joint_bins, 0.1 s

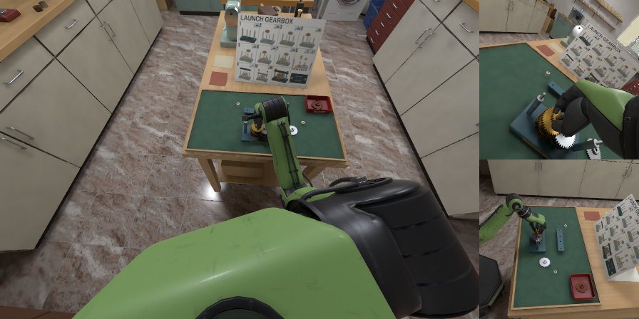R joints 13 10 117 -94 16, 516 -223 89, 0 0 -100, 97 -26 0, 10, tips 15 34 124, 24 60 125, 6 58 125, -10 43 56. Torso joints 685. Base. Camera 110 -18 639, 43 -13 -89, -29 -96 0

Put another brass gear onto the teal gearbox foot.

128 128 128 128 128 0 128 124 129 129 131 129 128 130 129 128 128 128 128 128 128 128
